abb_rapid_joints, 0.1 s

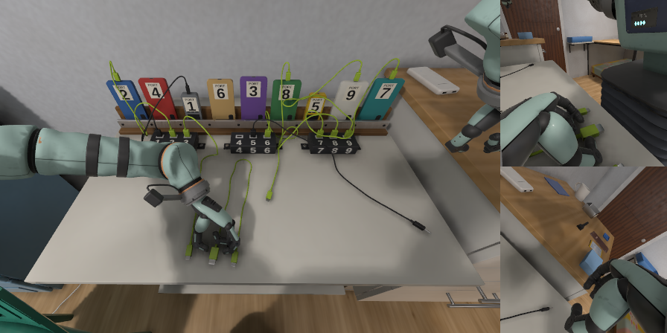R joints 157 83 -124 122 -132 139 -89, 445 -326 215, 0 0 -100, -1 -100 0, 15, tips 14 20 91, 14 59 92, 6 36 62. L joints 101 55 -100 104 -48 68 115, 367 70 4, -66 9 -74, 13 99 0, 15, tips 14 -20 90, 14 -59 92, 5 -37 62. Torso joints 120. Base. Head 0 33. Camera 239 0 435, 64 0 -77, 0 -100 0
T_ROB_R: MoveAbsJ [157.4,83.1,-124.4,121.8,-132.0,138.6,-89.1], vmax, fine, tool0;
T_ROB_R: g_MoveTo 15.3;
T_ROB_R: Set_thumb [14.3,19.8,90.8];
T_ROB_R: Set_index [14.0,59.0,91.7];
T_ROB_R: Set_middle [5.6,36.3,62.5];
T_ROB_L: MoveAbsJ [101.0,55.4,-100.3,104.1,-48.3,67.7,115.1], vmax, fine, tool0;
T_ROB_L: g_MoveTo 14.8;
T_ROB_L: Set_thumb [14.3,-20.3,90.4];
T_ROB_L: Set_index [14.1,-58.7,91.7];
T_ROB_L: Set_middle [5.3,-36.7,62.1];
Set_torso [120.0];
Set_base [0.0,0.0,0.0];
Set_head [-0.1,33.0];

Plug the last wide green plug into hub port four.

T_ROB_R: MoveAbsJ [157.3,83.0,-124.4,121.7,-132.0,138.5,-89.1], vmax, fine, tool0;
T_ROB_R: g_MoveTo 15.4;
T_ROB_R: Set_thumb [15.1,20.3,90.7];
T_ROB_R: Set_index [13.9,59.1,91.7];
T_ROB_R: Set_middle [5.6,36.3,62.6];
T_ROB_L: MoveAbsJ [100.6,55.1,-100.5,103.7,-48.4,67.5,114.8], vmax, fine, tool0;
T_ROB_L: Set_thumb [14.6,-20.5,90.4];
T_ROB_L: Set_index [14.8,-59.2,91.3];
T_ROB_L: Set_middle [5.3,-36.8,62.0];
Set_base [0.0,0.2,0.0];
